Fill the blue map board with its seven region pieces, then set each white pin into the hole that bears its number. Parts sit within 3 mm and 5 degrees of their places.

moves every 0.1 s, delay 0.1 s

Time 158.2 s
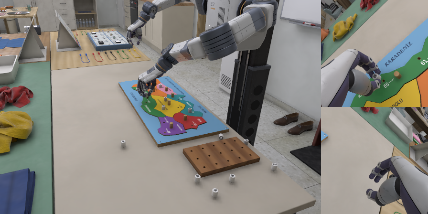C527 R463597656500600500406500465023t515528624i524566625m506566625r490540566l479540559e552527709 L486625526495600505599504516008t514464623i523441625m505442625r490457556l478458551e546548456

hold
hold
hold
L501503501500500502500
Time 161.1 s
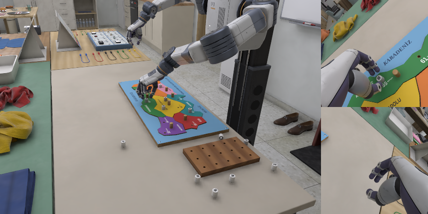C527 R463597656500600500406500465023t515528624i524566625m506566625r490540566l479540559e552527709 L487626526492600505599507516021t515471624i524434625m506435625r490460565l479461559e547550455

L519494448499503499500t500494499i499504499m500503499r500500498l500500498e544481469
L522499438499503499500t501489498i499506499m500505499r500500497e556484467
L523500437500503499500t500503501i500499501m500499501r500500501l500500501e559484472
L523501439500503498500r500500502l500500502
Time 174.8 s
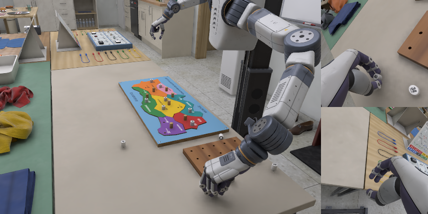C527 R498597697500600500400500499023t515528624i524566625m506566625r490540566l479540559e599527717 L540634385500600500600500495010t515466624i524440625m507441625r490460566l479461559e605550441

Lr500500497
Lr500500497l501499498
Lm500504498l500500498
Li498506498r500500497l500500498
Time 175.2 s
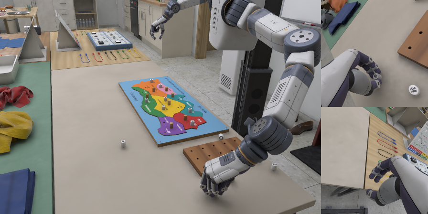C527 R498597697500600500400500499023t515528624i524566625m506566625r490540566l479540559e599527717 L540634385501600500600499495008t515464624i524440625m506443625r490460562l479461556e605550441

Lr500500497l500500498
L501500500
Lr500499497l500499498
hold
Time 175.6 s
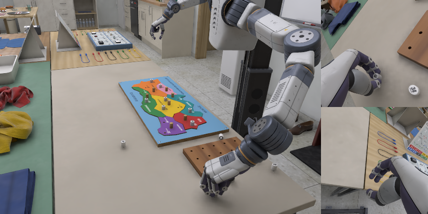C527 R498597697500600500400500499023t515528624i524566625m506566625r490540566l479540559e599527717 L540634385501600500600499495008t515464624i523440625m506443624r490460559l479460553e605550441

hold
L500487500r499499499l500499499
L500473502500501500500
L499467513500505500500
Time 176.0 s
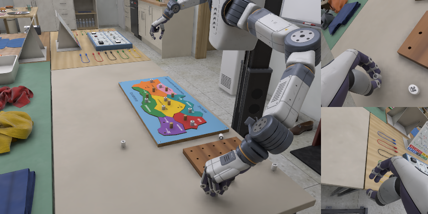C527 R497597697500600500400500499023t515528624i524566625m506566625r490540566l479540559e599527717 L540632385500600500600500495008t515464624i523440625m506443624r490459557l479459552e606549441

L497470527500509500500r500498499l500499499
L494481543501515500500
L492493555501520500500
L491500560501522500500
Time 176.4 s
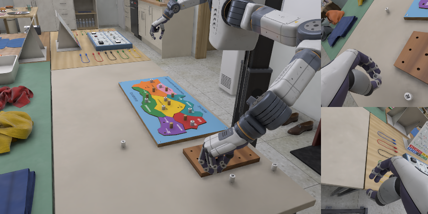C527 R498597697500600500400500499023t515528624i524566625m506566625r490540566l479540559e599527717 L539620396501600500598499482008t515464624i523440625m506442624r490457556l478458551e614543443

L492501560502522500500
L492501561502523500500
L492501562501523500500
L492500561501523500500
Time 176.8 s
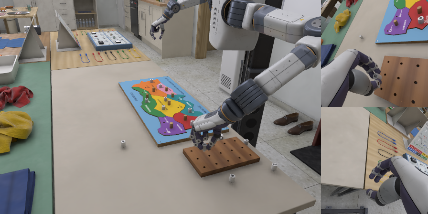C527 R498597697500600500400500499023t515528624i524566625m506566625r490540566l479540559e599527717 L536620422501600500587499450008t515464624i523440625m506442624r490457556l478458551e619541446

L491500561502522500500t500490497i499507498
L491500561502522500500
L492501561501523499500
L492501561501523499500
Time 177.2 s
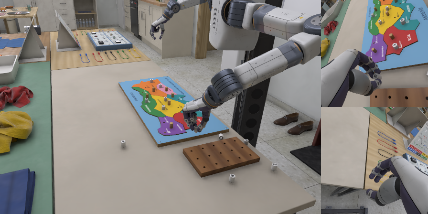C527 R498597697500600500400500499023t515528624i524566625m506566625r490540566l479540559e599527717 L533620449501600501566500425008t515464624i524441625m506442624r490457556l478458551e618539445

L491500561501522499500
L491500561501522500500e471500489
L492500561501522500500e464503489
L492500560501522499500
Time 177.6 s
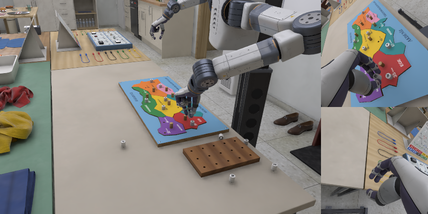C527 R498597697500600500400500499023t515528624i524566625m506566625r490540566l479540559e599527717 L530620475503600501537500407008t515464624i524441625m506442624r490457556l478458551e607538440

L492500560501522499500
L492500561501522499500
L492499560501522500500
L492499561501522500500
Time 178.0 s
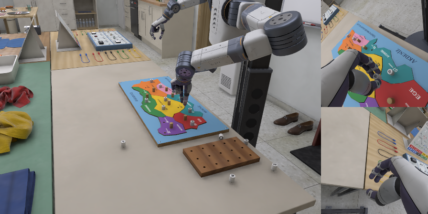C527 R498597697500600500400500499023t515528624i524566625m506566625r490540566l479540559e599527717 L527620501504600500504500400008t514464624i524441625m506442624r490457556l478458551e584538436

L492500560501521499500
L493503554501519499500e424500520
L494506545501516500500
L496513528500510500500
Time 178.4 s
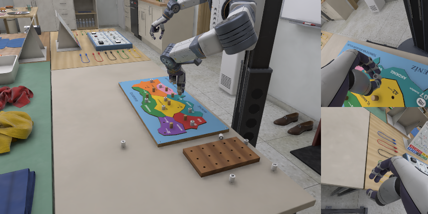C527 R497597697500600500400500499023t515528624i524566625m506566625r490540566l479540559e599527717 L524621527505600499473501404008t514464624i524441625m506442624r490457556l478458551e551538442

L499518511500504500500
L500513501
L500505499m500503499
hold
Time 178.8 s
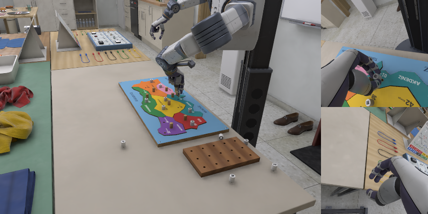C527 R497597697500600500400500499023t515528624i524566625m506566625r490540566l479540559e599527717 L523626534505600498464501407008t514464624i524441625m506442624r490457556l478458551e538541448

hold
hold
hold
L500503499502500501500
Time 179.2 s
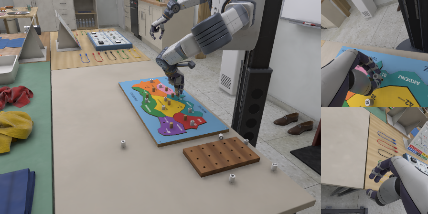C527 R498597697500600500400500499023t515528624i524566625m506566625r490540566l479540559e599527717 L523626534505600499464501407008t514464624i524441625m506442625r490457556l478458551e539541448

L499506498504500502500
L499506499
L500506500
L500507500
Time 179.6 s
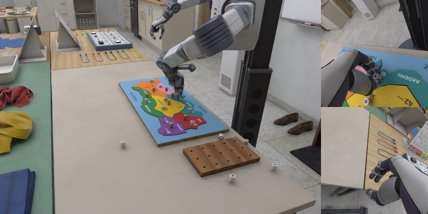C527 R498597697500600500400500499023t515528624i524566625m506566625r490540566l479540559e599527717 L523628534504600502464503407008t514464624i524441625m506442625r490457556l478458551e540542447

L500508500
hold
hold
L500500500
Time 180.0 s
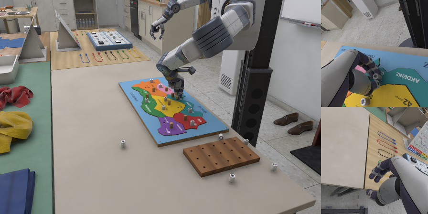C527 R498597697500600500400500499023t515528624i524566625m506566625r490540566l479540559e599527717 L523631534504600502464503407008t514464624i524441625m506442625r490457556l478458551e539544448

hold
Lt501493498i499505498m500503499
Lt500498499i500502499m500501499
L500499500t500501500i500499500m500499500
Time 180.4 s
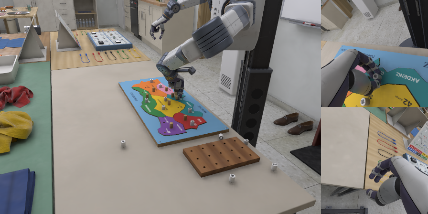C527 R498597697500600500400500499023t515528624i524566625m506566625r490540566l479540559e599527717 L523631534503600502464503407008t514464624i524441625m506442625r490457556l478458551e539544448

L500498500t500503500i500497500m500497500
L500497500t500505500i500495500m500495500
L500494500t501506500i500494500m500493500r500502504l500502503
L500491500i500496500r500501504l501503505
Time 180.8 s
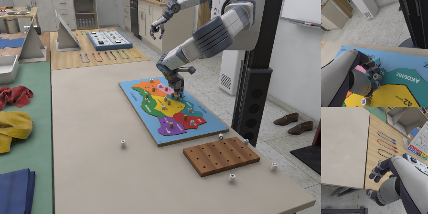C527 R498597697500600500400500499023t515528624i524566625m506566625r490540566l479540559e599527717 L523630534503600502464503407014t514467624i524438625m506439625r490457556l478458551e540543448

L500493500r500502507l500501503
Ll501501505
Lr500500504
Lr500500502l501501504
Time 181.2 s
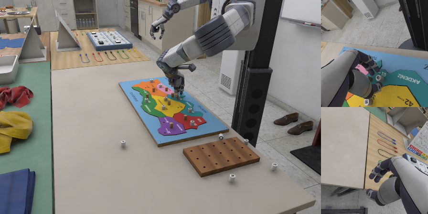C527 R498597697500600500400500499023t515528624i524566625m506566625r490540566l479540559e599527717 L523628534503600502464503407023t515472624i524434625m506434625r490459562l478460555e541542447

L500498499i500499500r500500503
L497488495500498500500t500496500i500501500m500501500r500501501
L493479488500493500500t500501500i500499500m500499500r500501502l500500501
L483484470500484500500t500497500i500502500m500502500r500501500e534488484
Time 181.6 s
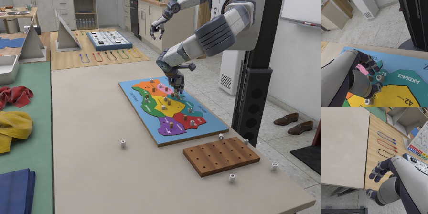C527 R497597697500600500400500499023t515528624i524566625m506566625r490540566l479540559e599527717 L523626533503600502465503406023t515471624i524434625m506434625r490459565l479461559e542541446

L473494452500475500500t500502500i500499500m500499500r500500501
L469500444499471500500t500496500i500502500m500502500r500500499
L469501443499471500500t501492498i499503499m500503499r500500497l500500498
L468500443499470500500t501489497i499505499m500505498l501500497
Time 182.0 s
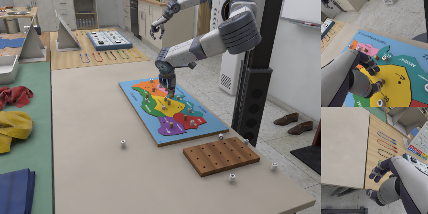C527 R498597697500600500400500499023t515528624i524566625m506566625r490540566l479540559e599527717 L512621516503600503497503400021t515470624i524434625m506434625r490460566l479461560e559538439

L468500444499470500500t500504501i500499501m501499501r500500501l500500501
L468500444498471500500r500500502l500500502
L468500444498471500500l500500502
L467500443498470501500m500499500
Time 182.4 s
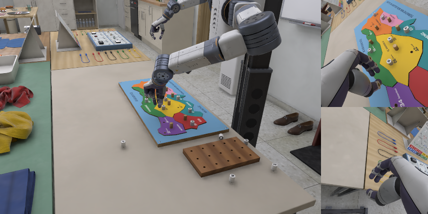C527 R498597697500600500400500499023t515528624i524566625m506566625r490540566l479540559e599527717 L500621495502600503535502406014t516465623i523436625m506437624r490460564l479461559e571538437

L468500443499470501500
L468500444499470500500
L468500445498471500500
L468501445498471500500e487498500
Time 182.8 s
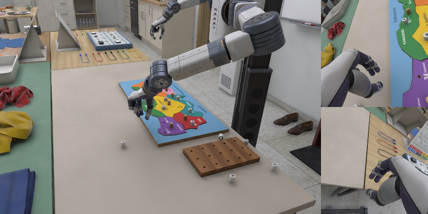C527 R498597697500600500400500499023t515528624i524566625m506566625r490540566l479540559e599527717 L484621467501600502576501435022t515472625i524435626m507435625r490460566l479461560e572538437

L469502447498472500500e484497501
L477506461498479501500e483499502
L486511477499488501500
L493509490499495500500
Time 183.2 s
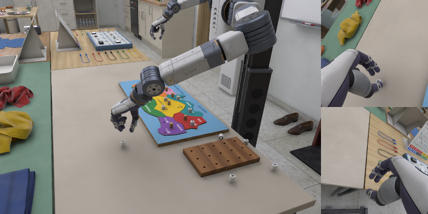C527 R497597697500600500400500499023t515528624i524566625m506566625r490540566l479540559e599527717 L471622446500600501595500469022t515472625i524434626m507435625r490460566l479461560e566537438

hold
hold
hold
L500510501500500501500
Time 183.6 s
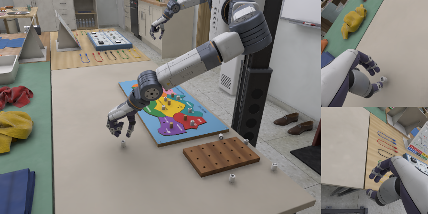C527 R497597697500600500400500499023t515528624i524566625m506566625r490540566l479540559e599527717 L469625443500600500596500473022t515472625i524434626m507435625r490460566l479461560e564538438

L500519501t500494500i500507500m500505500
L500522500
L499518500t500494500i500507499m500505500
L500510500t500498499i500503499m500501500
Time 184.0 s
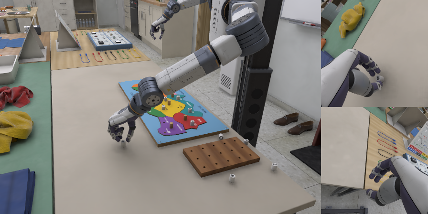C527 R498597697500600500400500499023t515528624i524566625m506566625r490540566l479540559e599527717 L469631443500600500596500473014t515468625i524439626m507438625r490460566l479461560e561540439

L501503500t500494498i499504499m500502499r500499499l500500499
Lt501489497i499505499m500505498r500500497l500500497
Lt501489497l501500497
Lt501492498i499504499r500500497
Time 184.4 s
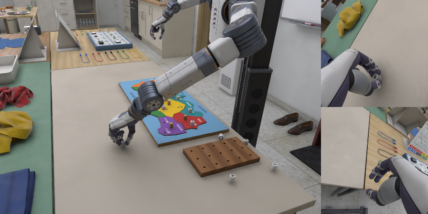C527 R498597697500600500400500499023t515528624i524566625m506566625r490540566l479540559e599527717 L469633443500600500596501473009t515465624i524442625m507440625r490460565l479461559e560541439

Lr500500497l501499497
L500498500t501494498m499504498
L500486500r500500497
L500474502t500495499i500503499r500499497l500500498
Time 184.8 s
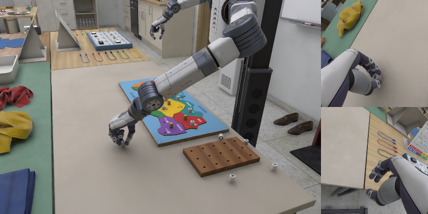C527 R498597697500600500400500499023t515528624i524566625m506566625r490540566l479540559e599527717 L469633443500600500596500473009t515465624i523442626m507440625r490460561l479460555e560540439

L502469514t500494498m500503499
L503471529l500499498
L504482546r499499499
L505494557501500500500t501493498i499503499m500504499l500499499
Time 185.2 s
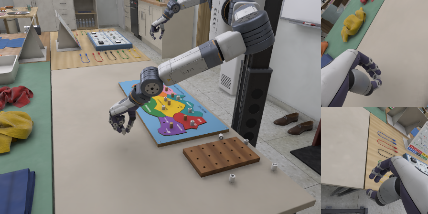C527 R498597697500600500400500499023t515528624i524566625m506566625r490540566l479540559e599527717 L470621450499600500596501473009t515465624i524443625m506440625r491459558l479460553e566537438

L506500562t501491497i499504498m500505498r499499499l500499499
L506501562t501489497i499505498r500499499e488497501
L506500562502500500500e483497502
L506500562m500506498r500499499l500500499e478500506
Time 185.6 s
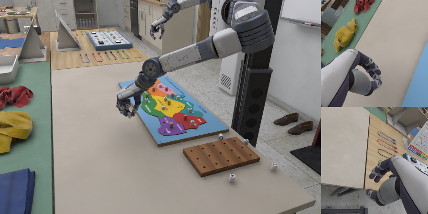C527 R498597697500600500400500499023t515528624i524566625m506566625r490540566l479540559e599527717 L473620475499600501596501473008t515465624i524443625m506440625r490458557l478458552e565537438

L506501562e474503507
L506500563501500501500e470504509
L506500563502500501500t501491497e466507512
L505500561i499504499m499505498e461508516
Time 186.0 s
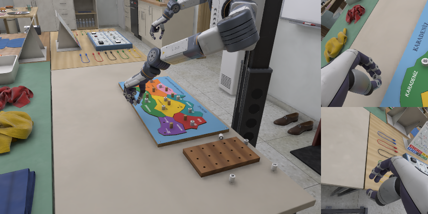C527 R498597697500600500400500499023t515528624i524566625m506566625r490540566l479540559e599527717 L476620502499600502596502473008t515464624i524443625m507440625r490457556l478458551e554537441

L506500563t501492498e457510520
L506500562501499500500t501493498i499503499e456512524
L506500563e454513529
L506500563501500500500m500504498e453514536
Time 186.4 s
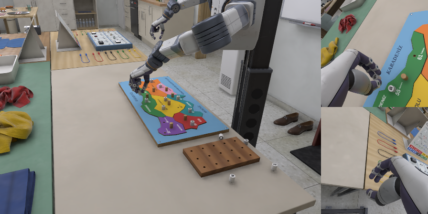C527 R497597697500600500400500499023t515528624i524566625m506566625r490540566l479540559e599527717 L479620529498600504596503474008t515465624i524443625m506440625r490457556l478458551e536541450

L506500562501501501500t500494498e456514539
L506501561e458515545
L505502556501500500500t500493498e464515546
L505505548t500492498e472515542
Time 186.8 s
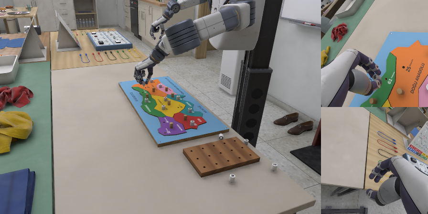C527 R498597697500600500400500499023t515528624i524566625m506566625r490540566l479540559e599527717 L482620556498600505596504473008t515465624i524443625m506440625r490457556l478458551e517548467

L504513531t501490497i499504499m500505498e484515528
L502519512501500501500e496515512
L501514502t501491497
Lt500492498
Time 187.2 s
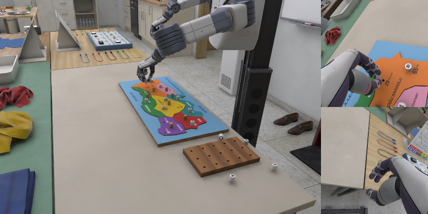C527 R497597697500600500400500499023t515528624i524566625m506566625r490540566l479540559e599527717 L484625570498600506596504474008t515465624i523443625m506440625r490457556l478458551e509554480

L499500499500500500500
Lt500493498m500504498
Li500503499
L499503500t500494498i500502499
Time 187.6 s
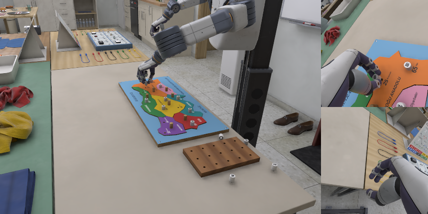C527 R498597697500600500400500499023t515528624i524566625m506566625r490540566l479540559e599527717 L484626570497600506596504474008t515465624i523443625m506440625r490457556l478458551e510555480

L498506500l500500501
L499507501501500501500t500495498r500500501
L500506501t501493498i499503499l501500501
L500507500500500500500t501491497m500505498l501500500
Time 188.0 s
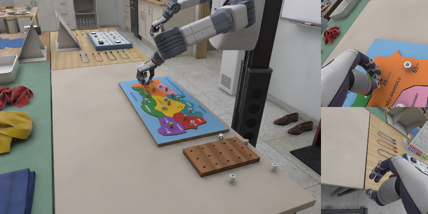C527 R498597697500600500400500499023t515528624i524566625m506566625r490540566l479540559e599527717 L483628570497600507596505474008t515465624i524443625m506440625r490457556l478458551e510556480

L500508500t501489497i499504499r500500499
Lt501488496i499505498m500506497
Lr500499499
L500500500
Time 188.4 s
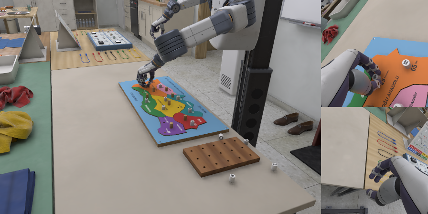C527 R498597697500600500400500499023t515528624i524566625m506566625r490540566l479540559e599527717 L484631570497600507596505474008t515464624i524443625m506440625r490458557l478458551e510558481

hold
Lt501492498i499503499m500505498
Lt500497500i500501500m500502500
L500499500t500501500i500499500m500499500
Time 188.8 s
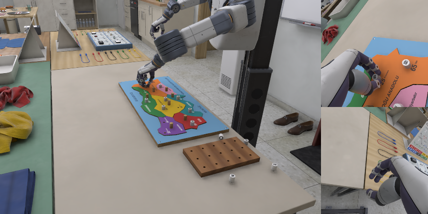C527 R498597697500600500400500499023t515528624i524566625m506566625r490540566l479540559e599527717 L484631570497600507596505474008t515464624i524443625m506440624r490457556l478458551e510558481

L500498500t500503500i500497500m500497500
L500497500t500505500i500495500m500495500
L500494500t500506500i500492500m500494500r500502504l500501502
L500491500m500496500r500501504l501502505
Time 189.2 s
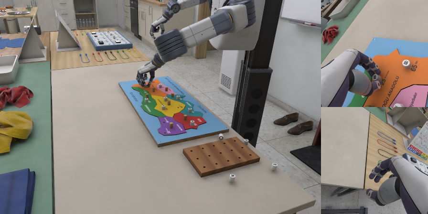C527 R498597697500600500400500499023t515528624i524566625m506566625r490540566l479540559e599527717 L484630570497600507596505474014t515468624i524441625m506437625r490457556l478458551e510558480

L500493500i500496500m500499500r500501505l500501504
Lr500500502l500501502
Lr500500502l500500502
Lr500500502
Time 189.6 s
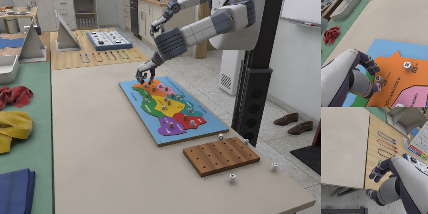C527 R498597697500600500400500499023t515528624i524566625m506566625r490540566l479540559e599527717 L484628570497600507596505474023t515472624i524434625m506434625r490458561l478460556e510557480

L500498499t500499500r500502505l501501504
L501488495r500500502l500500502e501490493
L503479486r500500502l500500502e505483486
L507484466r500500501l500500501e518482469
L511494447t500501500e535486452
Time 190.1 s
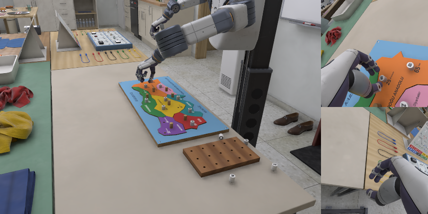C527 R497597697500600500400500499023t515528624i524566625m506566625r490540566l479540559e599527717 L484623568497600507596505474022t515471624i524434625m506434625r490459565l478461559e511553477

L514499438499500499500e545487448
L515500437e552487451
L516500438e559485454
L517500440e563485461
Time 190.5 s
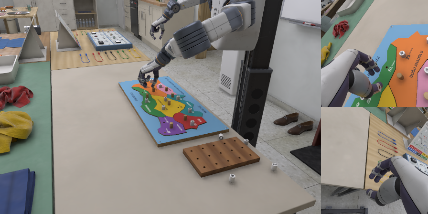C527 R498597697500600500400500499023t515528624i524566625m506566625r490540566l479540559e599527717 L489621543497600506596504474023t515472624i524434625m506434625r490459566l479461560e529547455

L518500439e568485467
L518501439499500499500
L519501439
L520500440
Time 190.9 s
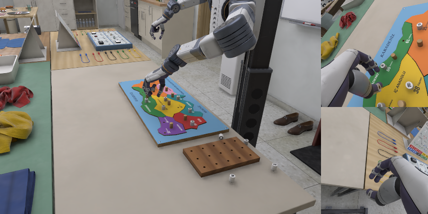C527 R498597697500600500400500499023t515528624i524566625m506566625r490540566l479540559e599527717 L496621516498600505596504474023t515472624i524434625m506434625r490459566l479461560e558540440

L522500441499500500500
L523500440
L524500440499500499500e560492506
L525500441499500499500
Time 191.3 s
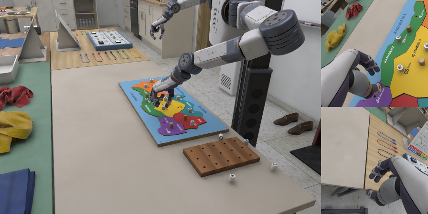C527 R498597697500600500400500499023t515528624i524566625m506566625r490540566l479540559e599527717 L504621493498600504596503474023t515472624i524434625m506434625r490459566l479461560e588537437

L524500445
L524501448e527481509
L524500450499500499500e525486509
L525500451498500499500e526496510
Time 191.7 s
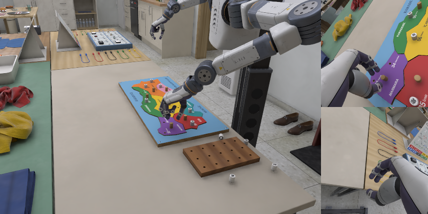C527 R498597697500600500400500499023t515528624i524566625m506566625r490540566l479540559e599527717 L515622466498600504597502474023t515472624i524434625m506434625r490459566l479461560e606530440

L528500449e530507512
L530500448
L532500447
L533501446499501500500
